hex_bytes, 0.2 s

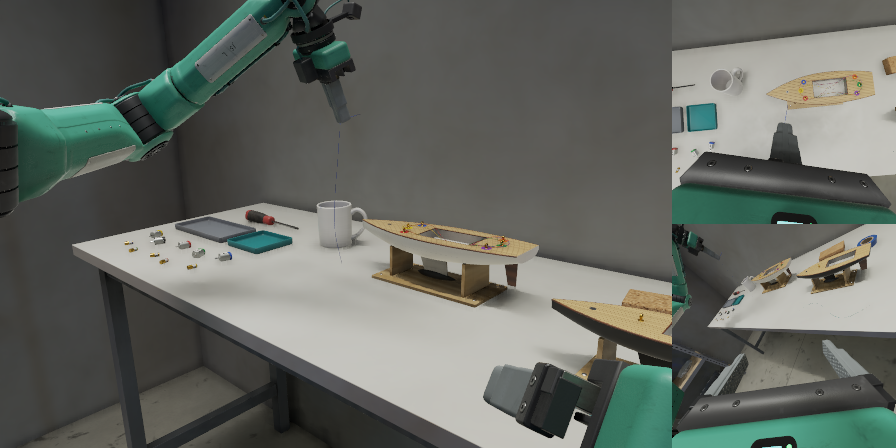R 133 178 233, -1 43 90, 89 42 -19, 110. L 8 44 929, 29 92 27, 49 11 -87, 0. Camera 1153, -1 25 97, 100 4 0

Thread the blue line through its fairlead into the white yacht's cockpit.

8008008008008008000009428D27897E880D3A6FFF
